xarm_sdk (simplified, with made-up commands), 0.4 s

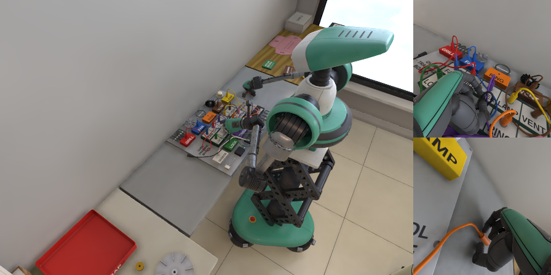R 445 -369 819, -14 -42 -90, 94 -34 1, 11, tips 17 29 107, 17 65 108, 6 43 75, -10 40 67, -22 39 60. L 406 -6 871, 53 -51 -68, -68 -73 2, 1, tips 19 -36 105, 20 -59 108, 6 -45 63, -10 -43 56, -22 -42 51. Base. Camera -98 951 1942, 37 -55 -75, -83 -56 0
right.set_servo_cartesian([444.8, -369.4, 819.1, 179.2, 26.0, 70.0])
right.set_gripper_position(96)
right.move_thumb(17.4, 28.5, 106.6)
right.move_index(17.4, 65.3, 107.9)
right.move_middle(6.2, 43.5, 74.7)
right.move_ring(-9.9, 40.1, 66.6)
right.move_little(-21.6, 39.2, 60.0)
left.set_servo_cartesian([405.7, -5.9, 871.2, 178.0, -47.3, -41.4])
left.set_gripper_position(11)
left.move_thumb(19.0, -35.7, 105.2)
left.move_index(19.9, -59.5, 107.9)
left.move_middle(6.4, -44.6, 63.2)
left.move_ring(-9.8, -42.8, 56.3)
left.move_little(-21.9, -42.0, 51.0)
base.move(0.0, 0.0, 0.0)

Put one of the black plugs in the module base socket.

right.set_servo_cartesian([444.0, -368.6, 818.1, 179.6, 26.0, 70.1])
right.set_gripper_position(39)
right.move_thumb(17.4, 32.9, 106.7)
right.move_index(18.2, 59.9, 107.7)
right.move_middle(6.2, 43.5, 74.8)
right.move_ring(-9.9, 40.1, 66.7)
right.move_little(-21.4, 39.2, 60.1)
left.set_servo_cartesian([405.2, -5.3, 864.1, 177.8, -44.3, -41.2])
left.set_gripper_position(0)
left.move_thumb(18.8, -45.5, 100.2)
left.move_index(20.6, -49.0, 102.0)
left.move_middle(6.4, -44.5, 63.7)
left.move_ring(-9.9, -42.9, 56.1)
left.move_little(-21.7, -41.5, 51.5)
